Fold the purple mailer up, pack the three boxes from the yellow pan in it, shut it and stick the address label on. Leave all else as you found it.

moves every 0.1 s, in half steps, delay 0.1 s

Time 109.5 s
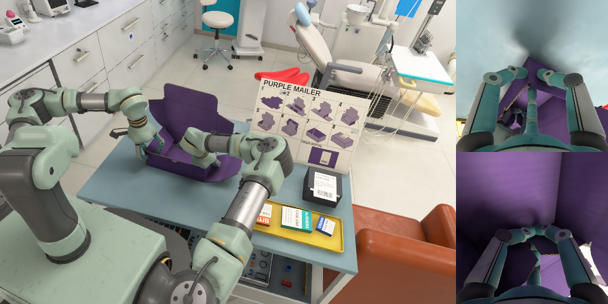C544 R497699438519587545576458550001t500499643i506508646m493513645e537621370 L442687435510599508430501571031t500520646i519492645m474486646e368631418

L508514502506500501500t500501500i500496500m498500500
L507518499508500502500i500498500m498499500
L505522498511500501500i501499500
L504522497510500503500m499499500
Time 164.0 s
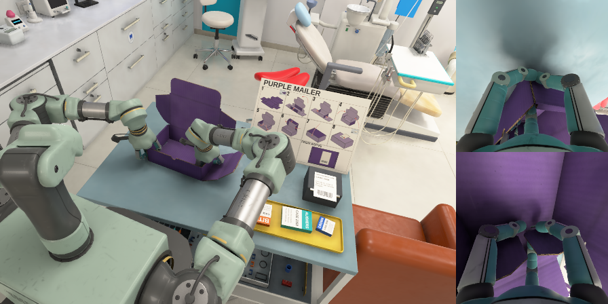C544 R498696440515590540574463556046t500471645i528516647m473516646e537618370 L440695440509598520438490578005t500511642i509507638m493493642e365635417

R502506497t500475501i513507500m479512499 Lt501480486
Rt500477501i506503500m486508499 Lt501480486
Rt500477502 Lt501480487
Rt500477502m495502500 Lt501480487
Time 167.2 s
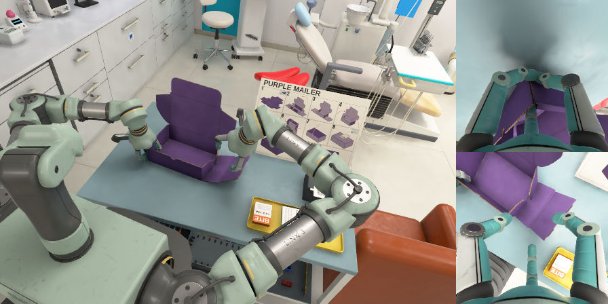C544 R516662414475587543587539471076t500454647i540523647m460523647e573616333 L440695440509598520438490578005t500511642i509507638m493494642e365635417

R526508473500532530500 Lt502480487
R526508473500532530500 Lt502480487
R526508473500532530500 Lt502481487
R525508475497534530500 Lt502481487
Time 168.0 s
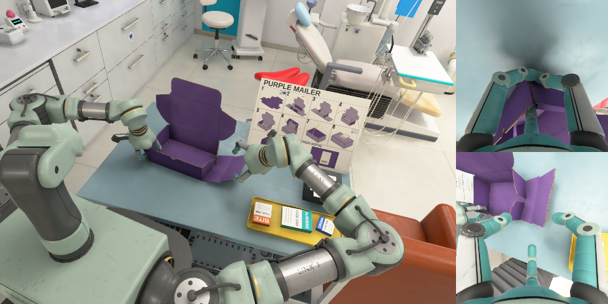C544 R526665406465576554548565441076t500454647i540523647m460523647e583629314 L440695440509598520438490578005t500511642i509507638m493494642e365635417

R525508475498530529500 Lt502480487
R516506484499522518500 Lt502480487m509525487
R507500492 Lt502480487
Lt502480487
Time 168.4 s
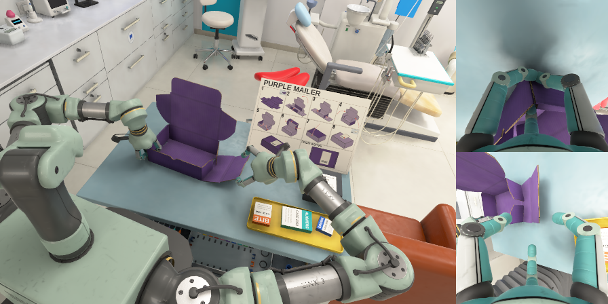C544 R529667402463572559530569434076t500454647i540523647m460523647e585632307 L440695440508598520438490578006t500511642i509507638m493494642e365635417

R498498499500500500500 Lt502480487
Lt502480487
Lt502481487
L507508499t502480487 B499500502
L515508502499502502500t502480487 B498501505
L525506505499504502500t502480487 B496501509
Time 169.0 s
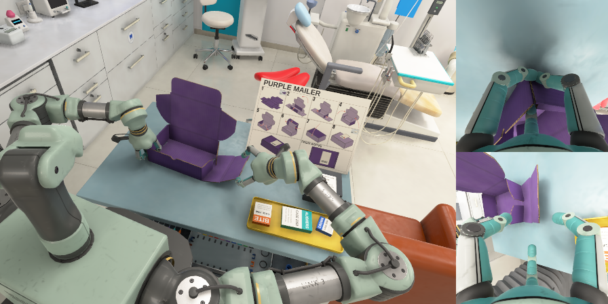C544 R529667403463572559530569434076t500454647i540523647m460523647e584632307 L440695440508598520438490578005t500511642i509507638m493494642e365635417

L533508507499506502500t502480487 B494501512
L541508509500506500500t502481487 B493502515
L549508511500508500500t502481487 B492503518
L555508512499508502500t502480487 B491503520
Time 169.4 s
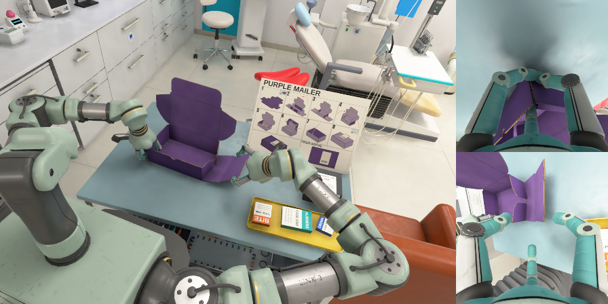C544 R524667404461572558533569436076t500454647i540523647m460523647e582632311 L440695440508598520438490578006t500511642i509507638m493494642e366635414

L558508514499508502500t502481487 B490502522
L560508515499510502500t502481487 B489502523
L562508516499510502500t502481487 B489503523
L563508515499510502500t502481487 B489503523
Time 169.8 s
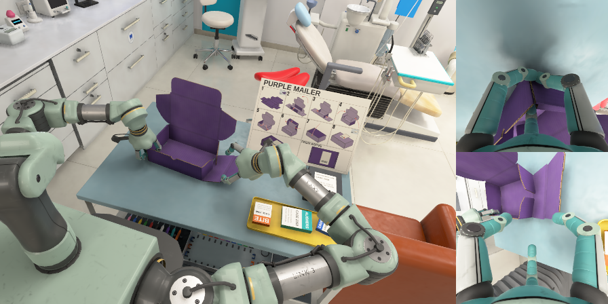C544 R515667405458572555537569438076t500454647i540523647m460523647e579632316 L440695440508598520438490578006t500511642i509507638m492494642e367635408

L560508515500510500500t502481487 B490503522
L557508513500508500500t502481487 B490502521
L550508512500508500500t502481487 B491502519
L544508511499506502500t502481487 B492502517
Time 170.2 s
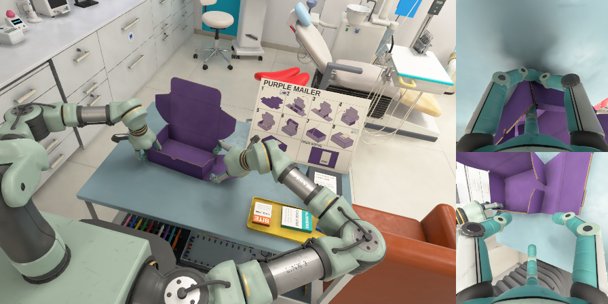C544 R505667406454572552540569440076t500454647i540523647m460523647e575632321 L440695440508598520438490578006t500511642i509507638m492494642e369635403

L536508509499506502500t502480487 B494502514
L527508506t502480487 B496501510
L517508503t502481487 B497501506
Lt502481487
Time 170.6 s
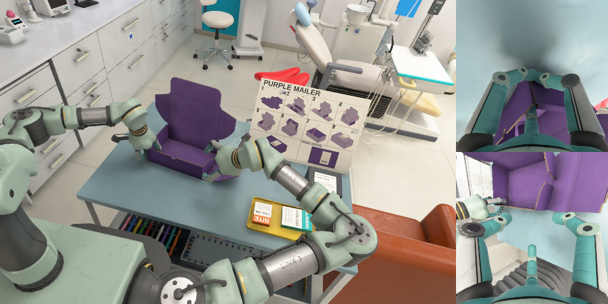C544 R500666406452572551543569442076t500454647i540523647m460523647e573632324 L440695440508598520438489577006t500511642i509507638m492494642e371635400

Lt502481487
L499508497498502499500t502480487m509525487
Lt502480487
Lt502480487
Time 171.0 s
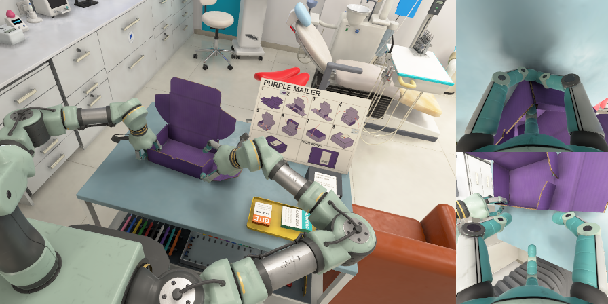C544 R499667406452572550543569442076t500454647i540523647m460523647e573632324 L440695440508598519438490578006t500511642i509507638m492494642e370635399

L501508498499500502500t502481487
Lt502481487
Lt502481487
Lt502480487
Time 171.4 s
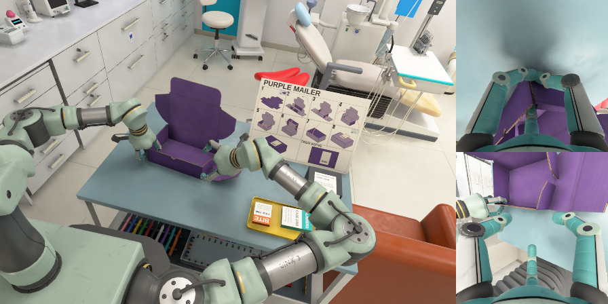C544 R499667406452572550543569442076t500454647i540523647m460523647e573632324 L440695440508598519438490578006t500511642i509507638m492494642e371635399

Lt502480487
Lt503480487
Lt503481487
R498498503497506501500t500501500i499499500m501499500 L498498499500500500500t503481487
R496498511490520501500t500508499i490494498m510494498 Lt503480487
R494496519484532500500t500503500i498499500m502499500 Lt503480487
R491494525479538500500t500507499i491495499m508495499 Lt503481487
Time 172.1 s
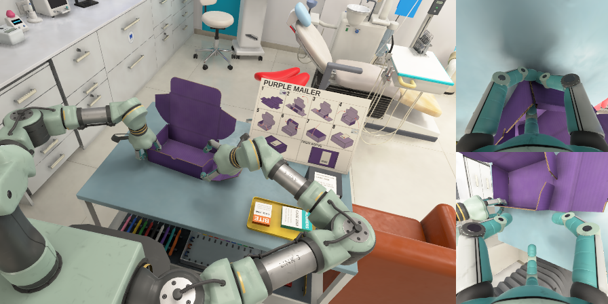C544 R500667408455573551538567436066t500459646i535520646m465520646e572631326 L440695440508598519438490578006t500511642i509507639m492494642e371635399

R491494525478538499500t500499500i501501500m499501500 Lt503481487
R491494525478538502500t500499500 Lt503481487
R491496525478538502500 Lt503481487
R491496525478538502500 Lt503481487
